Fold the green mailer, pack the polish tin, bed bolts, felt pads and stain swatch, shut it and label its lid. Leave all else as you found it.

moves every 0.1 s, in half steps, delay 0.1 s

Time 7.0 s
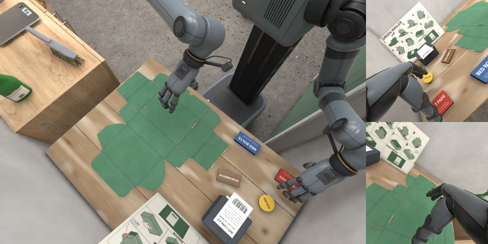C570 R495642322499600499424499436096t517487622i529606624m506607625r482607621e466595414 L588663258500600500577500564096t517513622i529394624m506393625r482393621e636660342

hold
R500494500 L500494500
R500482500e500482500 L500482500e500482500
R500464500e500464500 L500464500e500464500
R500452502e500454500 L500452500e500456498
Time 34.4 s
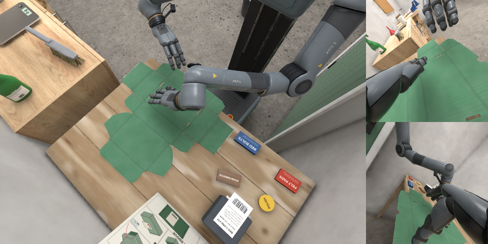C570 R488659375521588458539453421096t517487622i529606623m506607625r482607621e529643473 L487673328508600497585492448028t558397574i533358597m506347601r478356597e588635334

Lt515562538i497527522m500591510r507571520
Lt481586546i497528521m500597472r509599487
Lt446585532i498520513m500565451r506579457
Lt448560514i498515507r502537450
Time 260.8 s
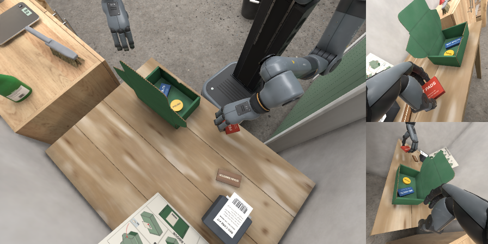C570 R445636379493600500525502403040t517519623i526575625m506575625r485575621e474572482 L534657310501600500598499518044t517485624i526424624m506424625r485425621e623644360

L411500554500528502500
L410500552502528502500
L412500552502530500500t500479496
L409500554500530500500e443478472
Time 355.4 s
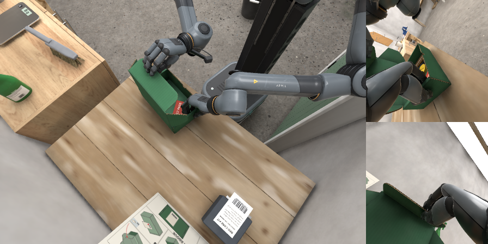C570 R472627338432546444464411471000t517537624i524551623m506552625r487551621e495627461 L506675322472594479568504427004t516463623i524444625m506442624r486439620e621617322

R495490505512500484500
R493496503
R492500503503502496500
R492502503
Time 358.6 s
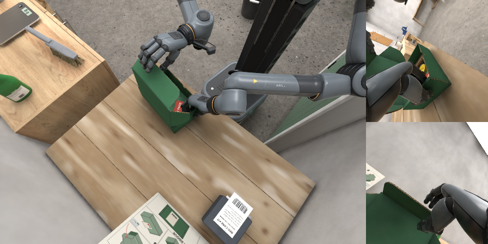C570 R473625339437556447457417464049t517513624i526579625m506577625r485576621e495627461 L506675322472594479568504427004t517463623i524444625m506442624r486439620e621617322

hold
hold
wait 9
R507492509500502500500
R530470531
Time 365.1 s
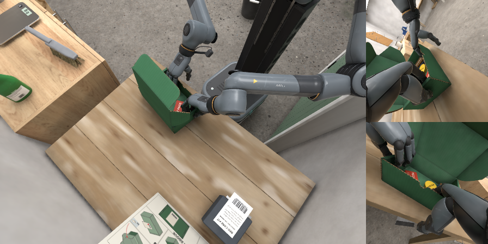C570 R494682362509599490422501437052t517512624i527581625m506581625r484581621e505634473 L506675322472594479568504427004t517463623i524444625m506442624r486439620e621617322

R489502490
R487502490
R487502492
R489502492
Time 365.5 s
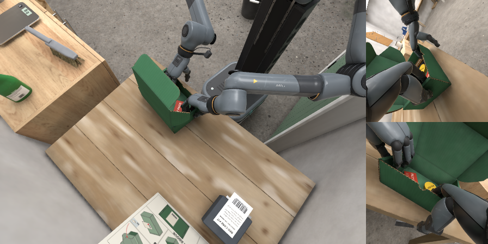C570 R492682360509599490423501437052t517512624i527581625m506580624r484581621e504634471 L506675322472594479568504427004t517463623i524444625m506442624r486439620e621617322

R489502492
R489502492
R500502500m500502500
hold
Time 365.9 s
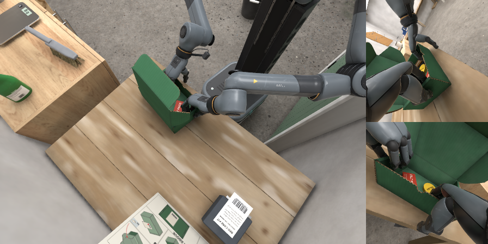C570 R490682359509599490423500437052t517512624i527581625m506580624r484581621e504634470 L506675322472594479568504427004t517463623i524444625m506442624r486439620e621617322

hold
Lt505472488
Rm500499500
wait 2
R494500497
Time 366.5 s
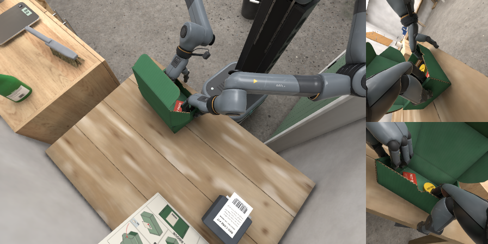C570 R491682359509599490422501437052t517512624i527581625m506581625r484581621e504634471 L506675322472594479568504427004t516463623i524444625m506442624r486439620e621617322

R493500495
R491502493
R493502493
R493502495m500501500
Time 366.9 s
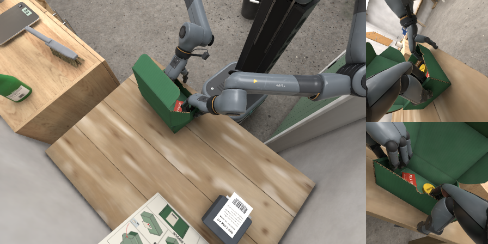C570 R490682358509599490423500437052t517512624i527581625m506580624r484581621e504634470 L506675322472594479568504427004t516463623i524444625m506442624r486439620e621617322

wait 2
Rm500501500
Rr500502500
R497502495
R499502494
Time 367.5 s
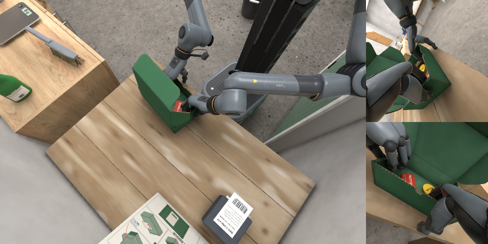C570 R489682358509599490422500437052t517512624i527581625m506581624r484580621e504634470 L506675322472594479568504427004t516463623i524444625m506442624r486439620e621617322

R503502490r500503500
R506502489
R504502488r500502501 Lt507472487
R504504488
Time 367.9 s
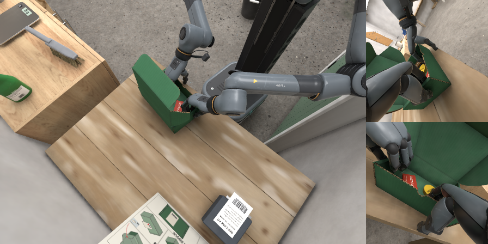C570 R490682357509599490422500437052t517512624i527581625m506581624r484582621e504634468 L506675322472594479568504427004t516463623i524444625m506442624r486439620e621617322

R504504488
R504502488
R506502489r500502500
R504502488
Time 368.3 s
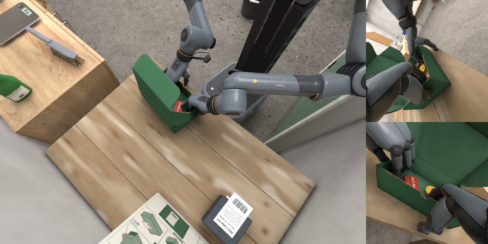C570 R491682355509599490422500437052t517512624i527581625m506581624r484581622e504635466 L506675322472594479568504427004t517463623i524444625m506442624r486439620e621617322

R501502490
R501502492
R499504496
Rr500501499 L504518499
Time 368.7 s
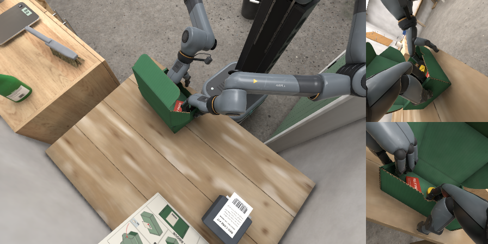C570 R492682353509599490422500437052t517512624i527581625m506581624r484582621e505635465 L506675322472594479568504427004t517463623i524444625m506442624r486439620e621617322

hold
R500502500t500496500i500504500m500504500r499506499
R503502507500500498500t500490500i501510500m500510500r499512500
R506500513500498498500t500485499i501515500m500515500r499516500
R504500515t500485500i501515500m500515500r498522499
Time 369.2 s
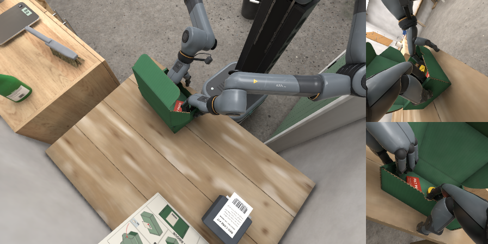C570 R493682354510599490423501437064t517506624i527587625m506588625r484588621e505635466 L506675322472594479568504427004t517463623i524444625m506442624r486439620e621617322

R500502512502500498500r498519498
R496504512r498516497
R492504513r499511497
R492502513
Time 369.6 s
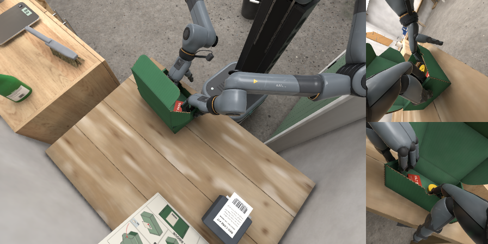C570 R494682357510599490423502436089t516494624i528600625m506600625r482603621e505635468 L506675322472594479568504427004t517463623i524444625m506442624r486440620e621617322

R492502511r500504499
R495502507r500501499
R499502504
R502502502r500496501
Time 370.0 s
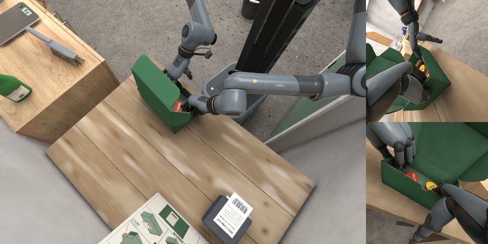C570 R493682360510599490423502436090t516494624i528600625m506600624r482608619e505635471 L506675322472594479568504427004t517463623i524444625m506442624r486440620e621617322

R504502503r501493502
R504502503r501493502
R504502503
Rr500498501
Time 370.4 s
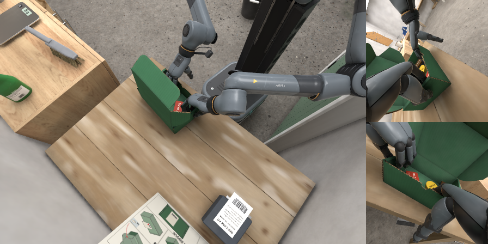C570 R494682361510599490423502436090t516494624i528600625m506600624r482603621e505635472 L506675322472594479568504427004t517463623i524444625m506442624r486440620e621617322

Rr500499500
Rr500499500 Lt505473488r499501500
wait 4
R500502498m500499501
hold
hold
Ri500499500
R499504496
hold
R497504495m500499500
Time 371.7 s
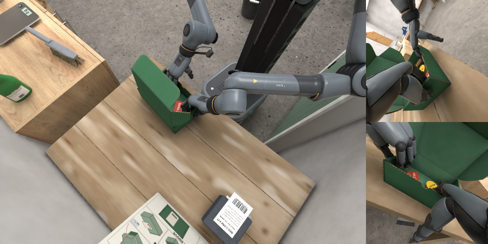C570 R494682361510599490423502436089t516494624i528599625m506600625r483600621e506635472 L506675322472594479568504427004t517463623i524444625m506442624r486440620e621617322

R497504495i500501500
R497504495
R497504495
R495504495m500501500
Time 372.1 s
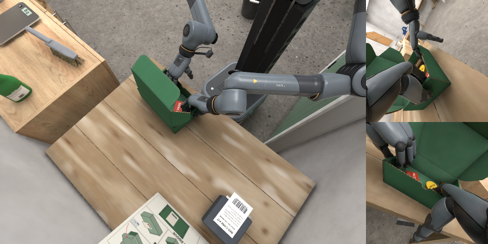C570 R494682360510599490423502436089t516494624i528600625m506599625r483600621e506635472 L506675322472594479568504427004t517463623i524444625m506442624r486440620e621617322

hold
hold
Rm500503499 Lr499502499
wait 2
R496502497498498502500m500502500
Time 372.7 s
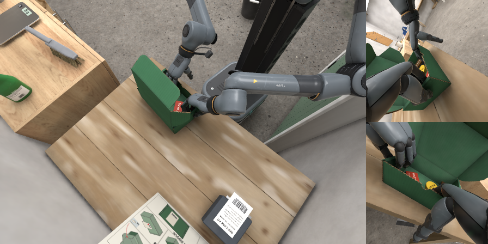C570 R493682360510599490423502436089t516494624i528600625m506599624r483600621e505635471 L506675322472594479568504427004t517463623i524444625m506442624r486440620e621617322

R494502497495496505500m500502500
R494504497493496507500m500500501
R495508495491498509500
R497508493491500509500
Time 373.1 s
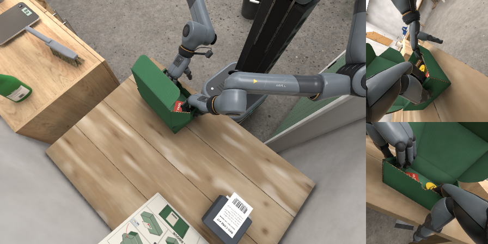C570 R493683360507599487424497435090t516494624i528600625m506601624r483600621e506635473 L506675322472594479568504427004t517463623i524444625m506442624r486440620e621617322

R499508496493500509500m500499500
hold
hold
R498502498
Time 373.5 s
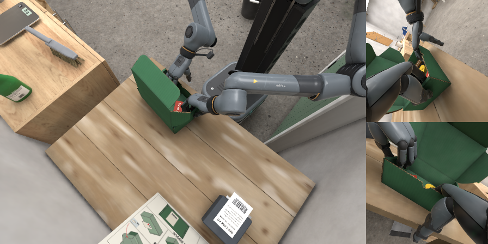C570 R492684359501598482425489435090t516494624i528600625m506600625r483600621e507636474 L506675322472594479568504427004t517463623i524444625m506442624r486440620e621617322

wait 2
R502500498t500496499i500503500m500503500r500503500
R506500499t500493498i501506499m500507500r500506500
hold
Rr500504500
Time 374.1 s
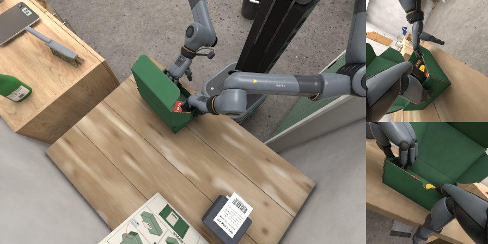C570 R493684359501598482425489435096t516490623i529605624m506604625r482604621e508636474 L506675322472594479568504427004t517463623i524444625m506442624r486440620e621617322

hold
Ri500502499r500502500
Rr500503500
Ri500503499
Rr500503499
hold
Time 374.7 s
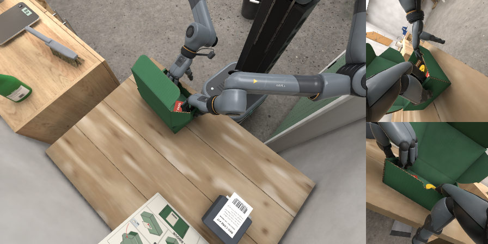C570 R493684359501598482425489435096t516487622i529605624m506607625r482606622e508636474 L506675322472594479568504427004t517463623i524444625m506442624r486440620e621617322

Ri500502499r500503498
R497504495497500504500
R497506495495500505500r500504499 Lm500509496r499501500
R497506495495500505500
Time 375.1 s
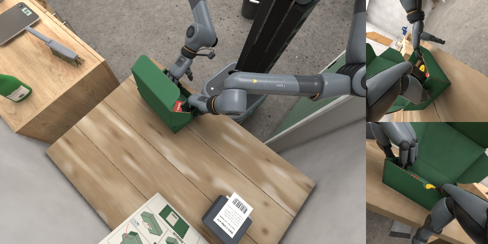C570 R493684359499598481425487435096t516487622i529605624m506607625r482604621e508637474 L506675322472594479568504427004t517463623i524444625m506442624r486440620e621617322

Rr499506498
R501504496r499507498
R501504492r499508497
R503502490
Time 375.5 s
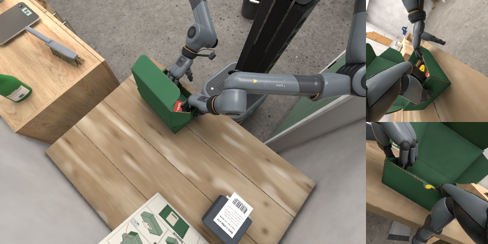C570 R493684358498598480425485436096t516487622i529605624m506607625r482604622e509637475 L506675322472594479568504427004t517463623i524444625m506442624r486440620e621617322

R503502490r499509497
R503502490i500504499
R503502490r499509497
R504502488r499509497
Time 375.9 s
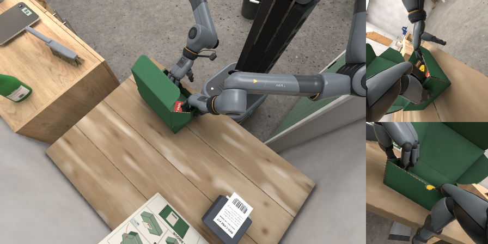C570 R494684357498598480425485436096t516487622i529608623m506607625r482605621e510638474 L506675322472594479568504427004t517463623i524444625m506442624r486440620e621617322

R501502490r499509497
R501502492r499510497
Ri500499500
Ri500499501
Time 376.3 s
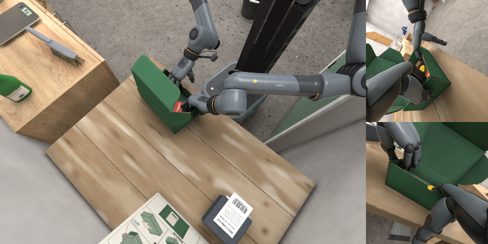C570 R495684357498598480425485436096t516487622i529609622m506607625r482606621e510638473 L506675322472594479568504427004t517463623i524444625m506442624r486440620e621617322

hold
Ri500499501
R499500494495498495500i500498501
R499498494487498490500
R499498494486500488500i500498501
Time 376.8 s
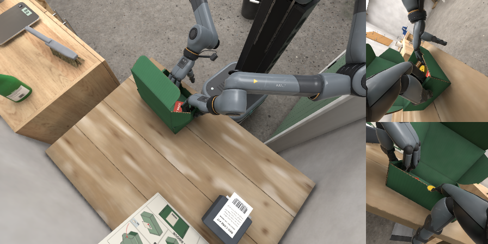C570 R495684356502597476424485436096t516487622i529607623m506607625r482607621e510638474 L506675322472594479568504427004t517463623i524444625m506442624r486440620e621617322

R499498494488500488500e498498514
R499500492491500493500
R501502492
R503504490
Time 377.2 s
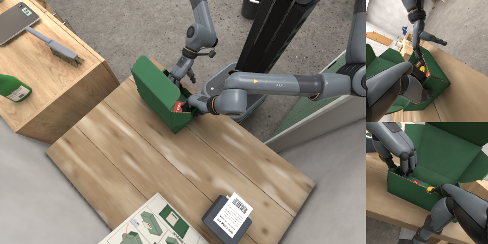C570 R496683355507595470423486437096t516487622i529606624m506607625r482607621e510638475 L506675322472594479568504427004t517463623i524444625m506442624r486440620e621617322

R504504488i500501500
R504504488
R504504488498498502500
R504504488
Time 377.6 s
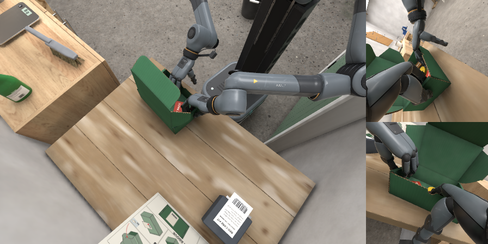C570 R497683354507595470423486437096t516487622i529605624m506607625r482607621e511638474 L506675322472594479568504427004t517463623i524444625m506442624r486440620e621617322

R504504488
R504504488498500502500
R504504488
R504504488497500504500
